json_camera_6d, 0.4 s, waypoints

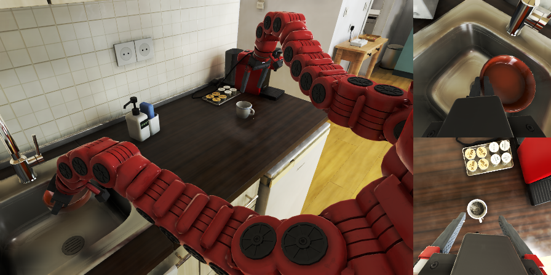R 186 -210 1033, -14 67 73, 86 -29 43, 78. L -409 193 680, -57 59 57, 5 -66 75, 7. Camera 1459, 1 -82 -57
{"right": {"position": [0.186, -0.210, 1.033], "rotation": [-0.498, -0.683, 0.534, 0.856, -0.289, 0.429], "gripper": 0.078}, "left": {"position": [-0.409, 0.193, 0.680], "rotation": [-0.818, -0.458, -0.348, 0.055, -0.664, 0.746], "gripper": 0.007}}

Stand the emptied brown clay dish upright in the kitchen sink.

{"right": {"position": [0.209, -0.252, 1.004], "rotation": [-0.502, -0.677, 0.538, 0.854, -0.292, 0.430], "gripper": 0.080}, "left": {"position": [-0.409, 0.271, 0.732], "rotation": [-0.816, -0.456, -0.355, 0.055, -0.673, 0.738], "gripper": 0.000}}
